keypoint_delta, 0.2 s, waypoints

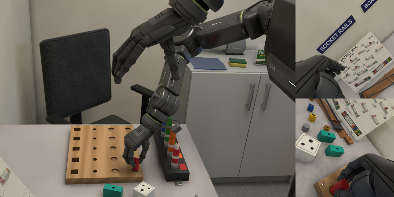R 14 663 927, 0 100 1, -85 0 -53, 13, tips 13 26 104, 20 52 105, 5 52 105, -8 34 53, -18 33 48. L 16 234 577, 0 100 0, 99 0 13, 81, tips 13 10 103, 18 -89 104, 3 -90 105, -11 -90 102, -24 -88 86. Base. Camera 720, 3 43 90, 100 -7 0

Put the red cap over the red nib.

R523459502488499495512499507t501505499i500498499m500497499r500500499l500501499 L500500500 B500500500
